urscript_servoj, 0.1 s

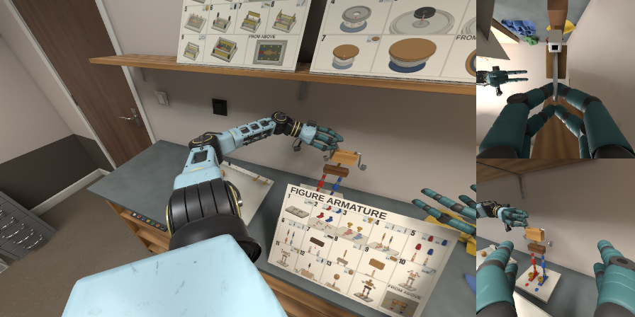R joints 68 -1 -53 42 -55 45 -167, 643 164 337, 21 98 -8, 98 -21 0, 112, tips 19 -66 131, 19 66 131, -19 66 131, -19 -66 131. L joints 4 74 4 81 -34 51 15, 570 447 334, 77 -61 -18, 62 78 0, 0, tips 18 2 130, 19 -3 130, -19 -7 131, -19 5 131. Torso joints 799. Base. Head 72 38. Camera 80 85 651, 23 75 -62, 95 -30 0
servoj([1.1939, -0.0258, -0.9282, 0.7375, -0.9543, 0.7878, -2.9066]) # right
rq_move(0) # right
set_thumb([0.019, -0.066, 0.131]) # right
set_index([0.019, 0.066, 0.131]) # right
set_middle([-0.019, 0.066, 0.131]) # right
set_ring([-0.019, -0.066, 0.131]) # right
servoj([0.0688, 1.2963, 0.0659, 1.4065, -0.5949, 0.8863, 0.2602]) # left
rq_move(255) # left
set_thumb([0.018, 0.002, 0.130]) # left
set_index([0.019, -0.003, 0.130]) # left
set_middle([-0.019, -0.007, 0.131]) # left
set_ring([-0.019, 0.005, 0.131]) # left
set_torso([0.799])
set_base([0.000, 0.000, 0.0000])
set_head([1.2645, 0.6685])

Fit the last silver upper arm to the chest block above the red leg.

servoj([0.0718, 1.2928, 0.0618, 1.4039, -0.5959, 0.8871, 0.2570]) # left
set_thumb([0.018, -0.005, 0.126]) # left
set_index([0.019, 0.009, 0.123]) # left
set_middle([-0.019, 0.007, 0.124]) # left
set_ring([-0.019, -0.009, 0.124]) # left
set_base([0.000, 0.000, 0.0004])
